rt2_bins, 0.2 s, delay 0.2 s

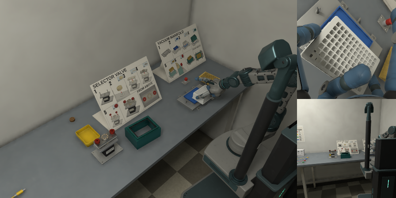R 436 -77 91, 64 10 -76, 15 -99 -1, 120, tips 0 -68 157, 100 0 155, 0 72 156, 24 0 98. Base. Camera -357 909 1131, 61 -43 -67, -57 -82 1

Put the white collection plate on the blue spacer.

0 133 129 128 128 128 128 87 128 128 128 128 128 128 128 128 128 128 128 128 128 128 128
